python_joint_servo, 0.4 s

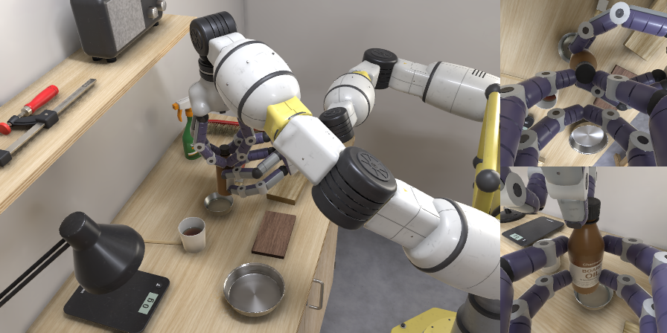R joints 97 10 -85 101 -152 54 -17, 805 272 135, 73 63 -25, 65 -76 -2, 41, tips 30 -30 232, 29 37 234, -29 35 233, -29 -30 233. L joints 129 24 -107 59 -60 107 -114, 795 301 229, 0 1 -100, -85 -53 0, 20, tips 28 24 233, 29 -21 233, -29 -10 228, -29 10 228. Torso joints 406. Camera 298 1225 1017, 33 -71 -62, -92 -39 -4
right.servo_j([1.688, 0.179, -1.477, 1.764, -2.646, 0.940, -0.288])
right.gripper.move(0.041)
right.move_thumb(0.030, -0.030, 0.232)
right.move_index(0.029, 0.037, 0.234)
right.move_middle(-0.029, 0.035, 0.233)
right.move_ring(-0.029, -0.030, 0.233)
left.servo_j([2.258, 0.411, -1.870, 1.030, -1.045, 1.875, -1.982])
left.gripper.move(0.020)
left.move_thumb(0.028, 0.024, 0.233)
left.move_index(0.029, -0.021, 0.233)
left.move_middle(-0.029, -0.010, 0.228)
left.move_ring(-0.029, 0.010, 0.228)
torso.move(0.406)

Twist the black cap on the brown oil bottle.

right.servo_j([1.688, 0.172, -1.481, 1.768, -2.665, 0.956, -0.282])
right.gripper.move(0.027)
right.move_thumb(0.030, 0.000, 0.220)
right.move_index(0.029, -0.017, 0.207)
right.move_middle(-0.029, -0.014, 0.211)
right.move_ring(-0.029, 0.015, 0.212)
left.servo_j([2.259, 0.410, -1.868, 1.024, -1.041, 1.875, -1.975])
left.gripper.move(0.038)
left.move_thumb(0.029, 0.035, 0.234)
left.move_index(0.029, -0.034, 0.234)
left.move_middle(-0.029, -0.027, 0.232)
left.move_ring(-0.029, 0.027, 0.232)
